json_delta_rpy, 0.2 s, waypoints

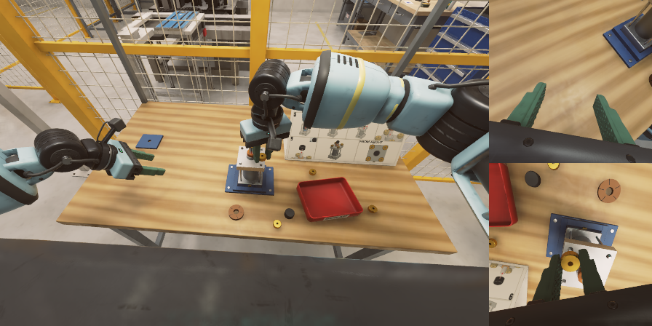R 465 -26 172, 0 0 -100, -38 92 0, 24. L 455 295 125, 45 -45 -77, -71 -71 0, 64. Base. Camera 133 4 558, 62 3 -78, 6 -100 0

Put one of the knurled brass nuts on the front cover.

{"right": {"position": {"x": 2.1, "y": 1.0, "z": -26.4}, "rotation": {"roll": 0.0, "pitch": 0.1, "yaw": 10.5}, "grip": 0.00}, "left": {"position": {"x": 0.1, "y": -0.3, "z": -0.8}, "rotation": {"roll": -0.1, "pitch": -0.5, "yaw": 0.1}}, "base": {"forward": 0.0, "left": -0.2, "turn_left": 0.0}}
